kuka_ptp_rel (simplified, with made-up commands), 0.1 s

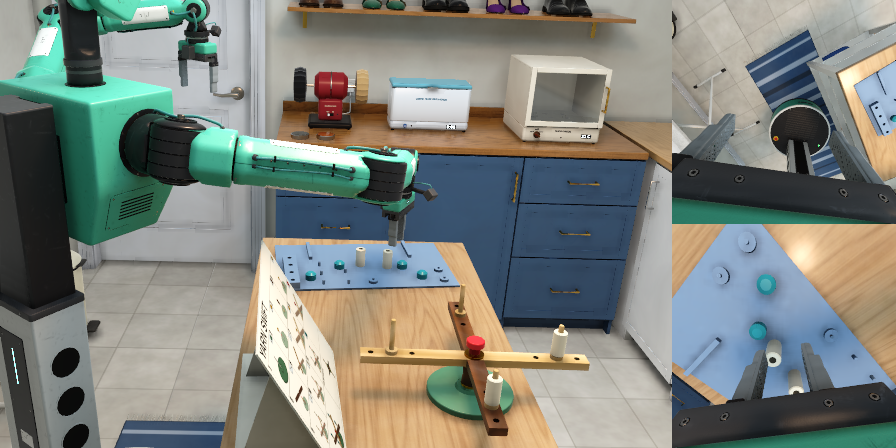R joints 78 50 -90 77 -95 80 -73, 659 -385 107, -1 0 -100, -98 -18 1, 40. L joints 121 43 -103 96 -67 97 -129, 568 251 431, 0 0 -100, 0 -100 0, 110. Torso joints 728. Base. Camera -814 -1265 818, 75 55 -37, 60 -80 4

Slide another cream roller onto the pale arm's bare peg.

R: PTP_REL {A1 0.03, A2 -1.13, A3 -0.80, A4 -0.93, A5 0.37, A6 -0.88, A7 -0.08}
L: PTP_REL {A1 0.02, A2 -0.03, A3 0.00, A4 0.07, A5 0.00, A6 -0.02, A7 0.09}
